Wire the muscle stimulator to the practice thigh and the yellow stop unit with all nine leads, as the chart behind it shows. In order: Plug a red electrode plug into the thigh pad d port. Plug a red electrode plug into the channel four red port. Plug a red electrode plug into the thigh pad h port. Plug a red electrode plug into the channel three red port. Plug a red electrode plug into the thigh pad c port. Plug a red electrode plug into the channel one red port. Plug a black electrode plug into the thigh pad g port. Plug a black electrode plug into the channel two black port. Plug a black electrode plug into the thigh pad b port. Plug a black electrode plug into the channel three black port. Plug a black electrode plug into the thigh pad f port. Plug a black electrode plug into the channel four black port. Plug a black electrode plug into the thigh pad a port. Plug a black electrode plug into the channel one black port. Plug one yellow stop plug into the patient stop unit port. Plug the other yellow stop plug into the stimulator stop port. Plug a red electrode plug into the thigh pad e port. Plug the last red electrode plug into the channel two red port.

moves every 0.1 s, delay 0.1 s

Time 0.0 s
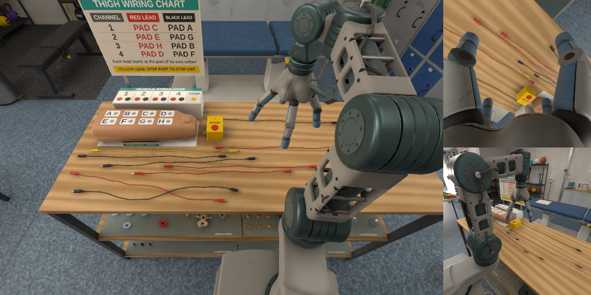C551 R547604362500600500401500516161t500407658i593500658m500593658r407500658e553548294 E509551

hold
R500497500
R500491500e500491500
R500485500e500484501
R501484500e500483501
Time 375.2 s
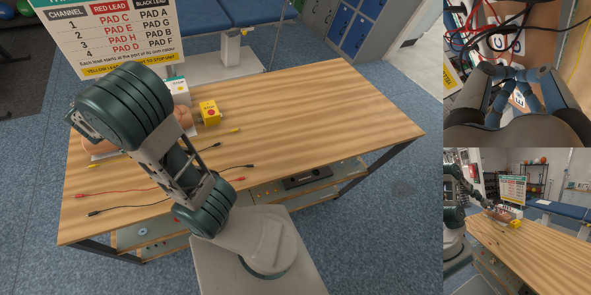C556 R408647374473576559445538425009t500483656i510500653m500511653r485500655e469552302 E482556

hold
hold
hold
Rt500507497i496500498m500495498r510500496
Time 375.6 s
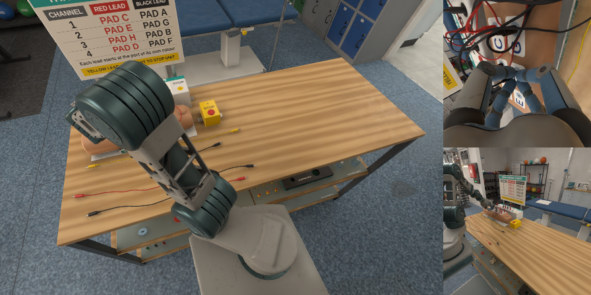C556 R408647375473576559445538425009t500483656i510500653m500511653r485500655e469552302 E482556

R500500500t500501499i503500501m500503501r502500499
Rt500495500i512500503m500511503r493500501
Rt500493501i514500504m500513504r491500502
Rt500493501m500510503r491500502
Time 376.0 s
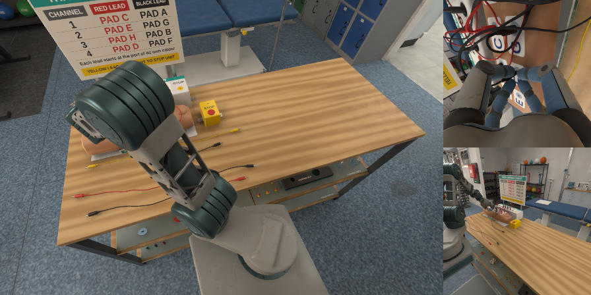C556 R408647374473577558446538425018t500480657i516500655m500517655r482500656e469552302 E482556

Rt500496501i507500502
Rt500499500i507500502r498500500
R500500501i507500502m500502500
R500499502498500498500i507500503
R499498504496500494500i507500503m500501500
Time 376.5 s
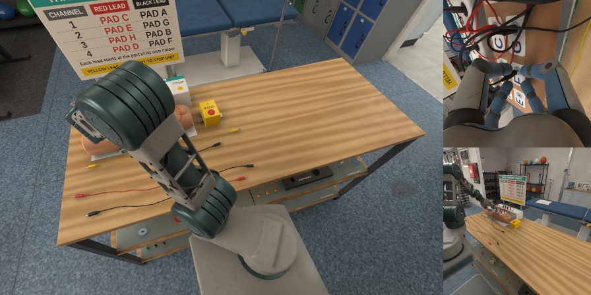C556 R408647375474577558446538425030t500475657i522500656m500524657r475500657e469552302 E482556

R498497506494500492500i507500503
R498496507493500491500
R499496506495500493500
Ri500500499
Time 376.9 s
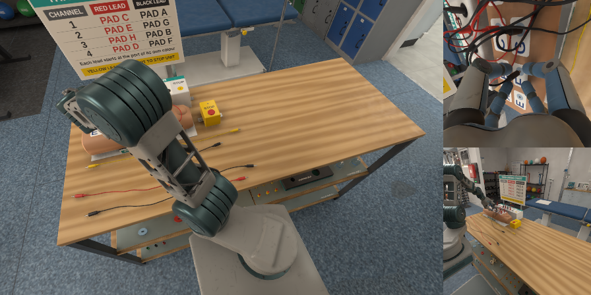C556 R408645377483584551450537422031t500475657i528500659m500525657r475500657e466554306 E482556

Ri497500499
Ri496500499
Ri497500499
Rt500511500i487500499m500489500r511500500
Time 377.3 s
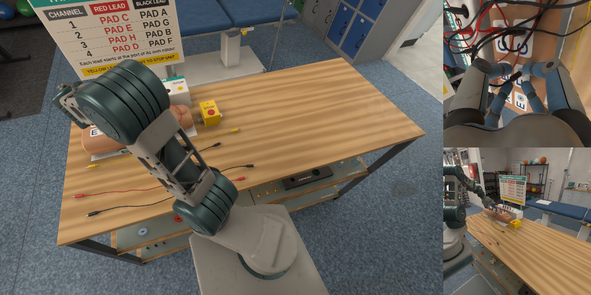C556 R408645377484585551451538422031t500475657i526500658m500525657r475500657e466554306 E482556

Rt500504499i493500497m500494498r506500498
Rt500503500i496500500m500497500r503500500
Rt500501500i496500500m500496500
R500500500t500499500i498500501m500497501
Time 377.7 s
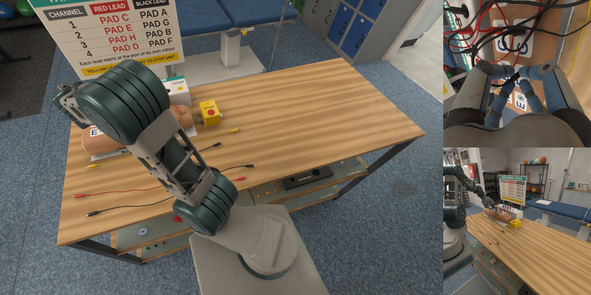C556 R408645377484585551451538422020t500480657i518500657m500519657r481500657e466554306 E482556

Rt500499500i496500500m500496500
Rt500504498i495500497m500495497r506500497
Rt500512495i486500492m500486492r516500492
Rt500504501i499500501m500499501r504500501
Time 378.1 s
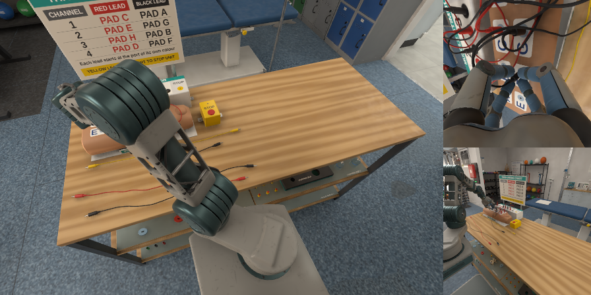C556 R408645377484585551451538422012t500482656i513500656m500513656r483500656e466554306 E482556

Rt500501499i497500499m500497499r504500498
R500500500t500508495i488500493m500488493r514500492
Rt500515491i478500486m500478486r523500485
Rt500516492i477500486m500477486r524500486
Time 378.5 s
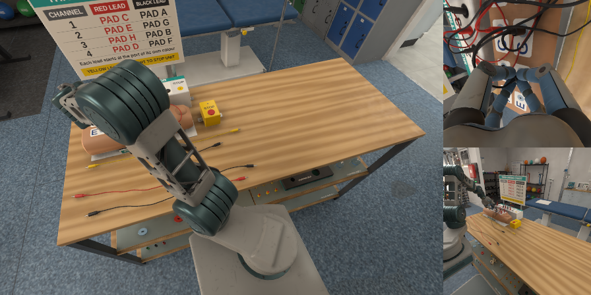C556 R408645377484585551451537422008t500484656i511500655m500511655r485500656e466554306 E482556

Rt500510495i485500492m500485492r517500491
R500500501i486500492m500486492r516500491
R500501501
Ri485500491m500485491r518500490
